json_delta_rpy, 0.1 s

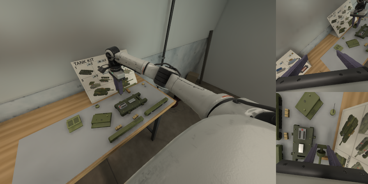R 619 -230 82, 1 0 -100, 100 5 1, 41. L 466 295 351, 71 -23 -66, -50 -83 -25, 128. Base. Camera 138 -49 512, 61 -43 -67, -58 -81 0

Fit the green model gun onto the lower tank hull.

{"right": {"position": {"x": -19.2, "y": -17.5, "z": 0.5}, "grip": 0.29}}
